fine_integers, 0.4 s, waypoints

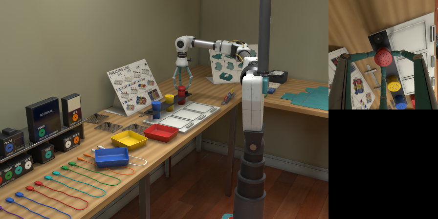R 530 -565 984, 0 0 -100, -44 90 0, 52, tips 0 -31 198, 28 17 199, -28 17 199. Base. Camera -109 1902 1794, 27 -89 -35, -96 -29 0
52956,-56453,98370,7028,-30604,45,5179,0,-3139,19814,2794,1694,19907,-2796,1718,19899,0,0,0

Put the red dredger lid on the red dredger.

53015,-56492,97368,7031,-30614,43,3682,0,-1847,19538,667,629,19305,-718,783,19300,4,0,1
